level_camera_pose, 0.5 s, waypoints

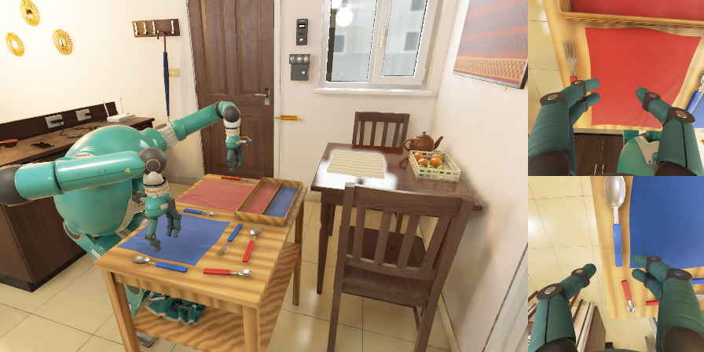R -288 482 689, 0 100 0, 30 0 95, 51, tips 0 -37 146, 12 31 147, -12 31 147. L -140 469 1235, 0 100 0, -30 0 -95, 51, tips 0 37 146, 12 -31 147, -12 -31 147. Base. Camera 1356, 0 39 92, 100 1 0
R428621422500600500530500595051t500500500i500500500m500500500 L465617559500600500470500405051t500500500i500500500m500500500 B500500500

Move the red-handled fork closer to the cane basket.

R426625423500600500530500595036t500508500i500498500m500498500 L464622570500600500469500405036t500493500i500502500m500502500
